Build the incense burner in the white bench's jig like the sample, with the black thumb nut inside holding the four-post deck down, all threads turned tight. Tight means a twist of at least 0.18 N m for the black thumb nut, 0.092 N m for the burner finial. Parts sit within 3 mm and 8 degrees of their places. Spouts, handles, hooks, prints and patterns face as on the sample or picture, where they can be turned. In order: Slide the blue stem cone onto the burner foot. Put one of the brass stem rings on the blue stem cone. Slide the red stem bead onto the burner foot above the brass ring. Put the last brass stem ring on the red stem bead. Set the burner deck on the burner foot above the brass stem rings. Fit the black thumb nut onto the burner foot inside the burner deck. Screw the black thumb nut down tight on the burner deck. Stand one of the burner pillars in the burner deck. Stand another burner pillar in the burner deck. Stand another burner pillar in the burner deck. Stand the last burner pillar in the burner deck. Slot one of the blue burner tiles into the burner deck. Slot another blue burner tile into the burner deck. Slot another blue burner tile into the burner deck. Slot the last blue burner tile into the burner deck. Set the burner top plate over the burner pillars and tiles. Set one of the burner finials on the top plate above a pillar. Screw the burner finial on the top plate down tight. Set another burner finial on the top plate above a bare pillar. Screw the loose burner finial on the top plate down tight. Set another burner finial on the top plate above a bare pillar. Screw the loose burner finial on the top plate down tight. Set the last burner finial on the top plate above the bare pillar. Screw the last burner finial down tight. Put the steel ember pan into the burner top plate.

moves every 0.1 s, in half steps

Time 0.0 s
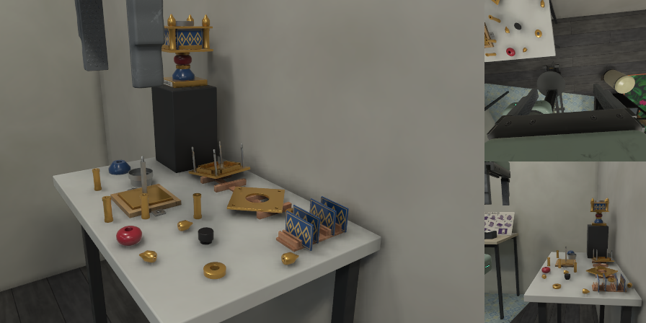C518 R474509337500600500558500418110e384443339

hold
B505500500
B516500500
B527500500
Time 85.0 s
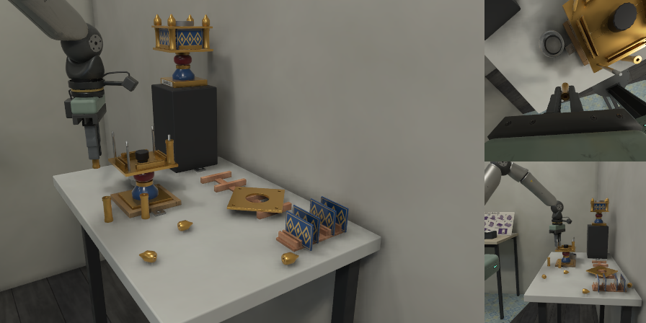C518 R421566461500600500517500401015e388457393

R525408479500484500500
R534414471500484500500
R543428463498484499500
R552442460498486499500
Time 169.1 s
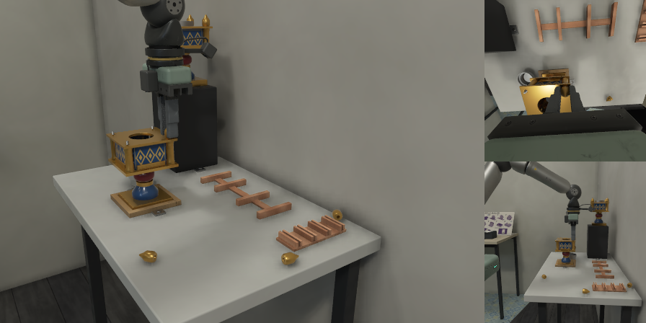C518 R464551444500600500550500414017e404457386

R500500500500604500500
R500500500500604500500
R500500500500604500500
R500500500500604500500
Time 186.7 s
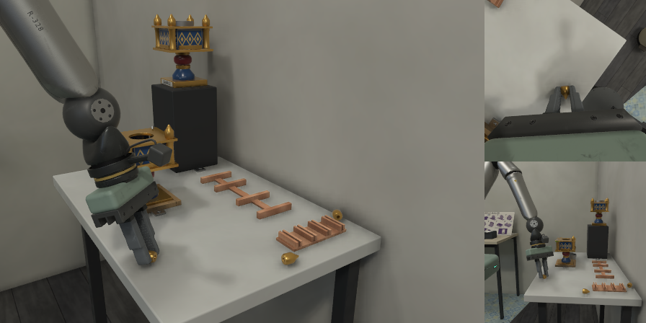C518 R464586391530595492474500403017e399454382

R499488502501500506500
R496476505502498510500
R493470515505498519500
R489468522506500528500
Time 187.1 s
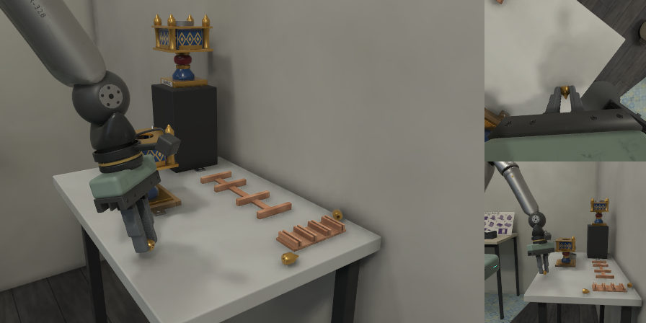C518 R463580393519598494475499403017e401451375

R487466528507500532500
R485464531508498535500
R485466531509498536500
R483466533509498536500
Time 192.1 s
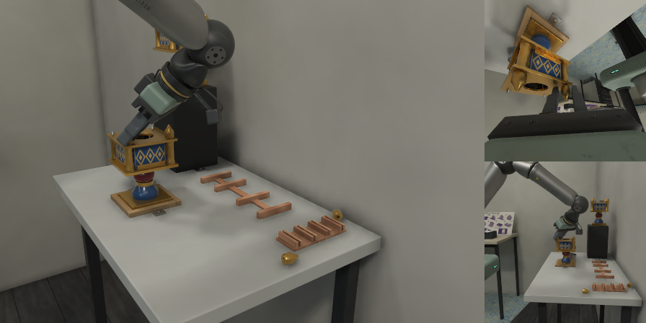C518 R446550433434574512483500401025e421462380

R503502500494500464500
R502500501494500464500
R500500500494500464500
R500500500494500464500
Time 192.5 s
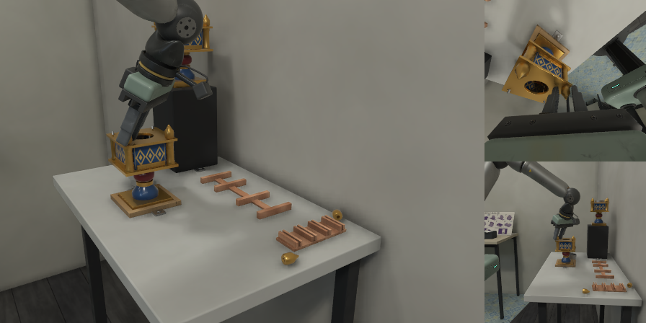C518 R446550433457590508483500401025e410455377

R503500500492500465500
R502502501492500465500
R500502500494500464500
R501500498494500464500
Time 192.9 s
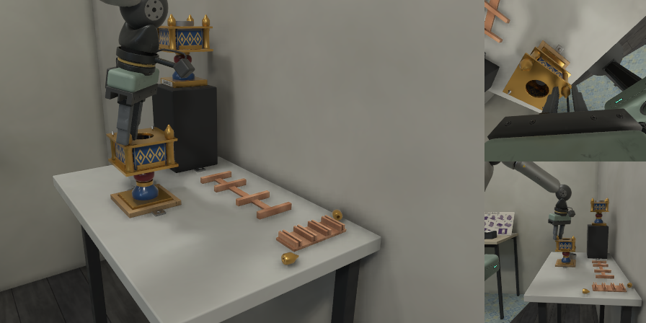C518 R447551433483598503483500401025e400451374

R501500498495496465500
R502500501499462476500
R500498500500420490500
R501500498498398499500
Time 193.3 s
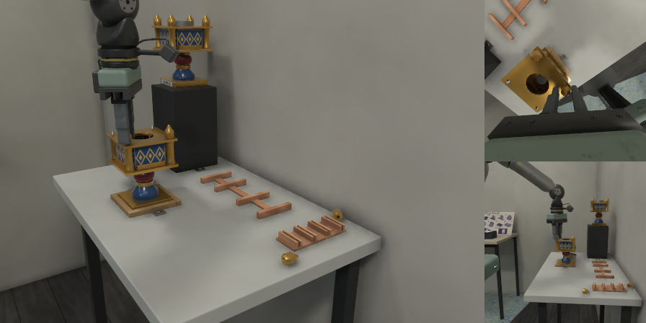C518 R447550433500600500513500401025e396448371

R500500500500394500500
R500500500500392500500
R500500500500392500500
R500500500500392500500
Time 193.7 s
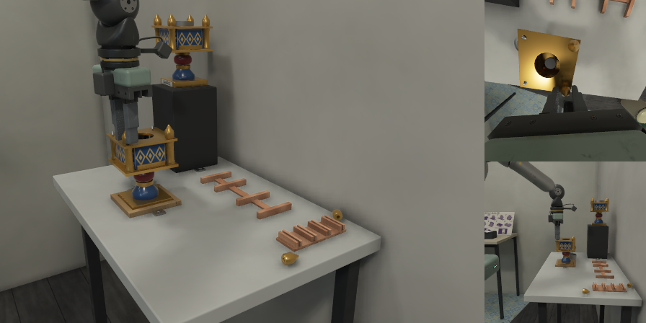C518 R447550433500600500581500441025e398448370

R500500500500392500500
R500500500500392500500
R500500500500392500500
R500500500500392500500
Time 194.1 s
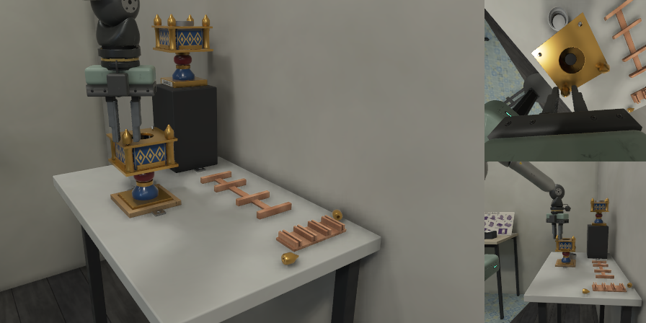C518 R447550433500600500598500519025e400448368

R500500500500392500500
R500500500500392500500
R500500500500392500500
R500500500501392498500
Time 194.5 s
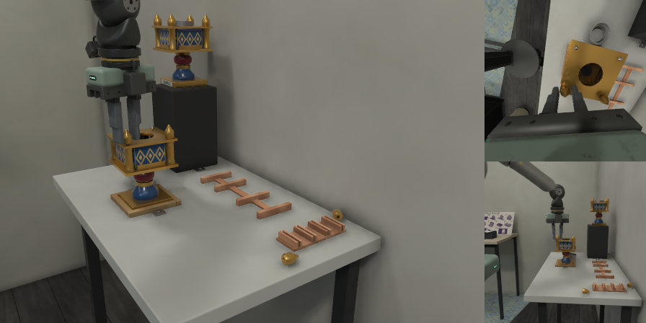C518 R447550433500600500553500585025e403449366

R500500500501392498500
R500500500500392500500
R500500500500392500500
R500500500500392500500
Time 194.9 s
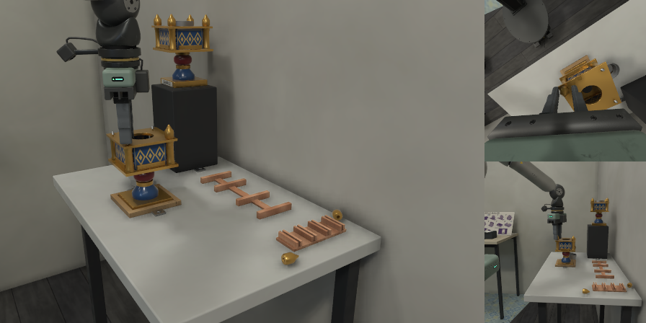C518 R447550433500600500474500596025e405449365

R500500500500396500500
R500502500500430500500
R500500500500472500500
R500500500
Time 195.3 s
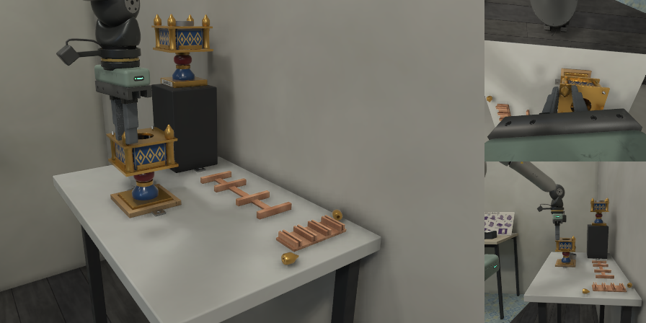C518 R447550433500600500429500570025e407449363

hold
R500500500500500500476
hold
hold
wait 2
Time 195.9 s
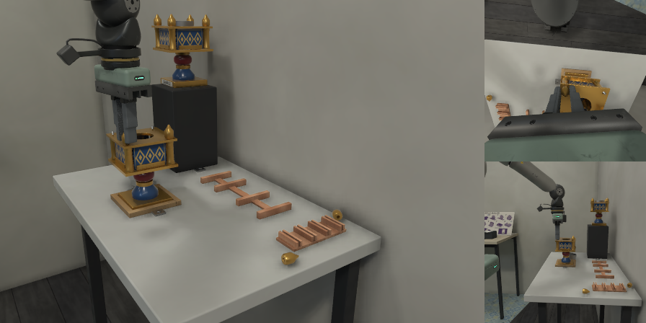C518 R447550432500600500429500570017e407449363

hold
R500500500500504500500
R500500500500536500500
R500500500500578500500
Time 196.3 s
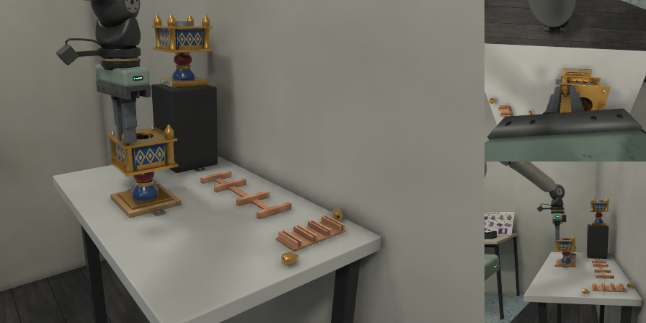C518 R447550432500600500437500578017e407449364

R500500500500600500500
R500500500500606500500
R500500500500606500500
R499500502500606500500
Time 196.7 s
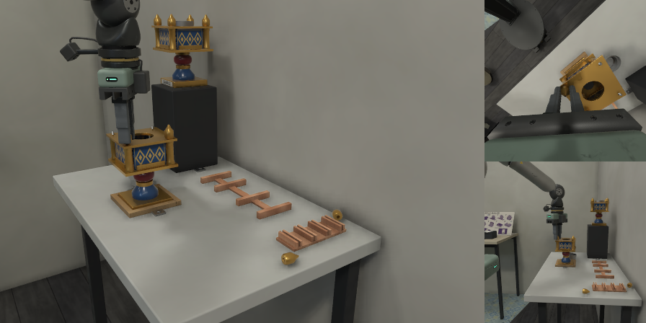C518 R447550432500600500510500599017e404449365

R499500502500604500500
R499500502500604500500
R499500502500606500500
R499500502500606500500
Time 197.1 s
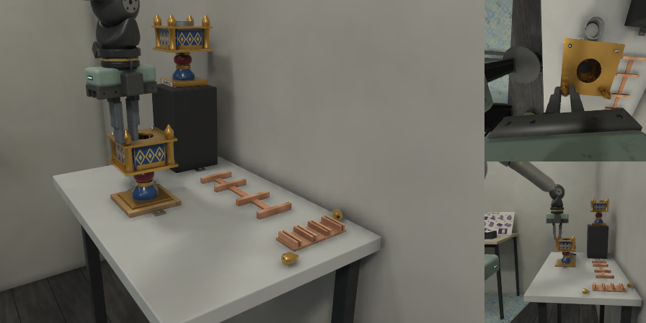C518 R447551432500600500578500562017e402449367

R499500502500606500500e484500513
R499500502500606500500
R499500502500606500500
R499500502500606500500
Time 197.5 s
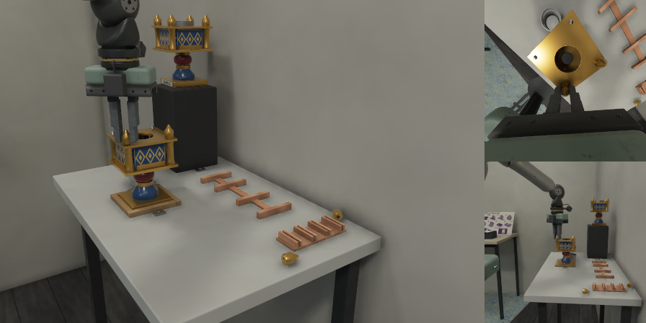C518 R447551432500600500599500487017e399448369

R500500503500604500500
R502500501500604500500
R502500501500606500500
R502502501500606500500
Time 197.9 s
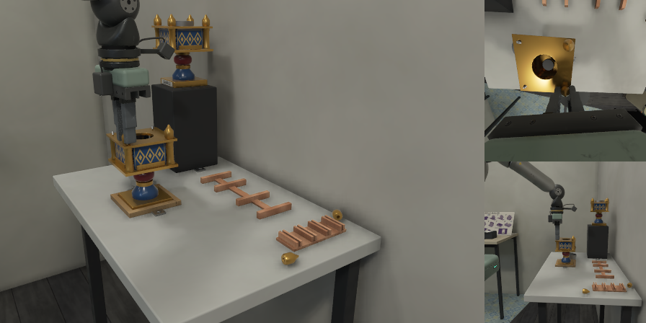C518 R447551432500600500560500420017e397448371

R502502501500606500500
R502502501500606500500
R500502500500606500500
R500502500500606500500
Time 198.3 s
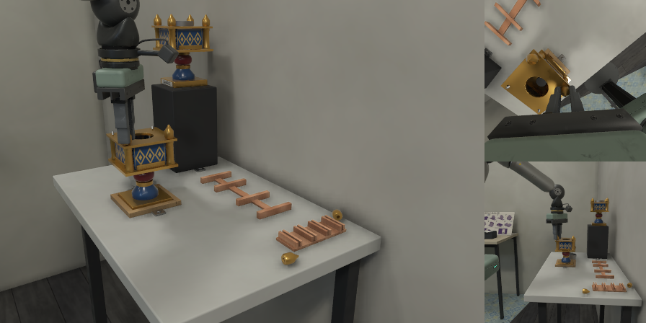C518 R447551432500600500484500401017e395449372

R500502500500606500500
R500502500500604500500
R500502500500604500500
R500502500500606500500
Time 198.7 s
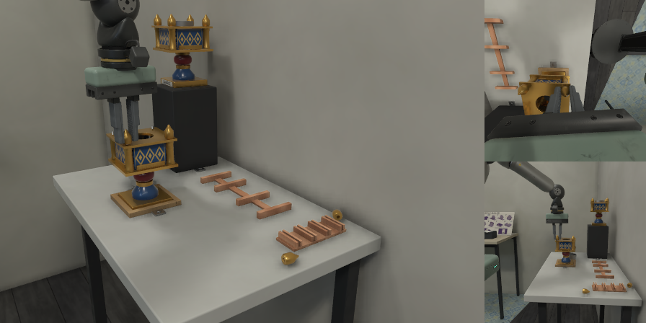C518 R447551432500600500418500442017e393449374

R500502500500606500500
R500502500500606500500
R500502500500606500500
R500502500500602500500
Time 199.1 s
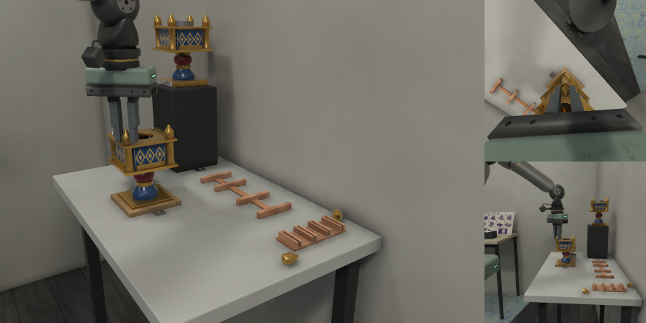C518 R447551432500600500402500519017e391449376

R500502500500568500500
R500502500500528500500
hold
hold
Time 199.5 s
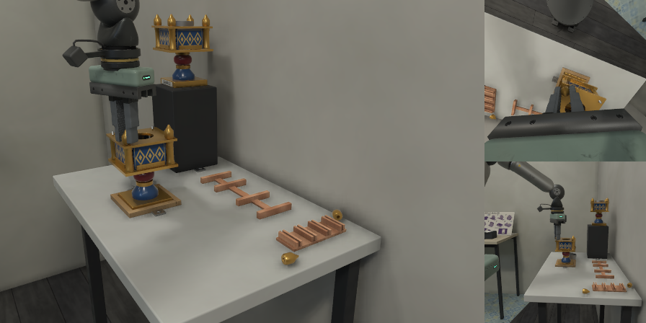C518 R447551432500600500413500549017e390449377

R500502500500498500510
R500502500500498500509
R500500500500496500500
R500498500500464500500
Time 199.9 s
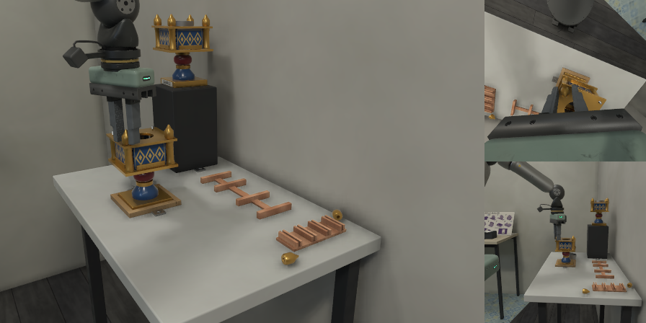C518 R447551432500600500412500547026e390449377

R500500500500422500500
R500500500500398500500
R500500500500394500500
R500500500500394500500
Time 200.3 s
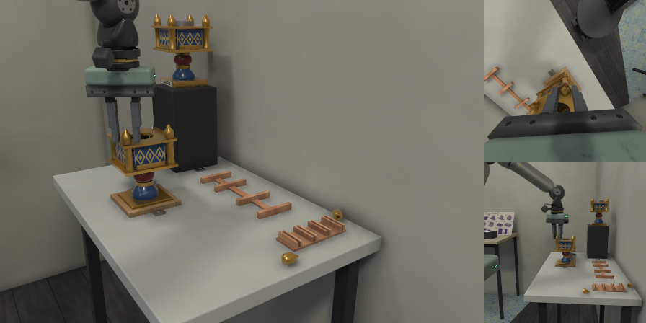C518 R447551432500600500402500481026e392449375

R500500500500394500500
R500500500500396500500
R500500500500396500500
R500500500500394500500
